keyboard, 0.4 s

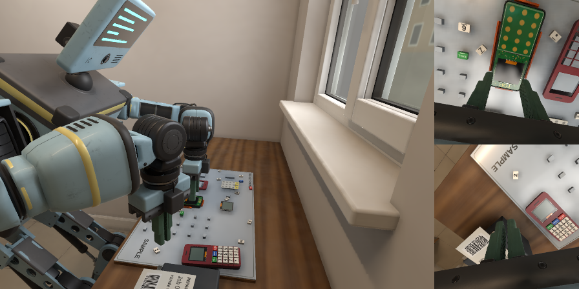R -94 345 405, 0 100 0, 60 0 80, 6. L -54 408 680, -1 100 0, 12 0 99, 42. Base. Camera 460, 2 34 94, 100 -4 0

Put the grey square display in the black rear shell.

R> z2 L> d84 r5 s17 z7
